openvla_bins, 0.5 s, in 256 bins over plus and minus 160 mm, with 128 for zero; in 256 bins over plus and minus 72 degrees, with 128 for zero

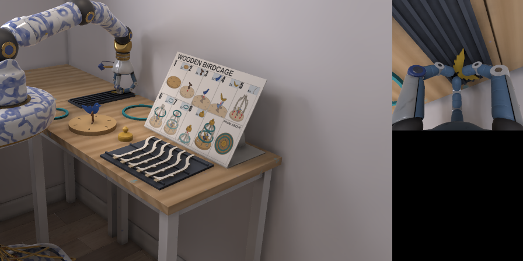R -316 -164 2064, -7 92 39, 28 -36 89, 16, tips 0 -16 132, 15 9 133, -13 5 132. Base. Camera 1478, 6 -92 -38

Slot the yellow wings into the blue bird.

128 124 126 128 128 128 1 128 127 129 128 128 128 127 130 129 128 128 128
